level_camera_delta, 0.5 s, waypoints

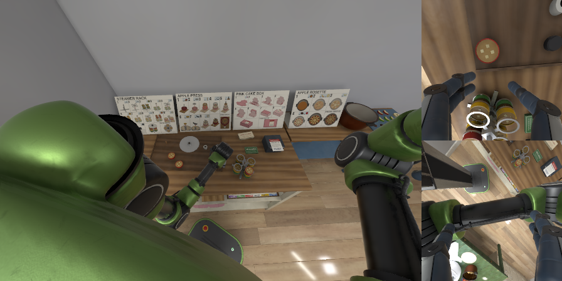R 301 206 17, 0 100 0, 54 0 84, 126, tips 0 -75 146, 12 74 147, -12 74 147. L 80 820 434, 1 100 -1, 20 0 98, 56, tips 0 37 145, 12 -36 147, -12 -36 147. Base. Head 33 54. Camera 1706, 0 81 59, 100 0 0

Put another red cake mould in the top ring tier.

R500500500500500500500 L448524498501500500501t500500500i500499500m500500500 B500500500
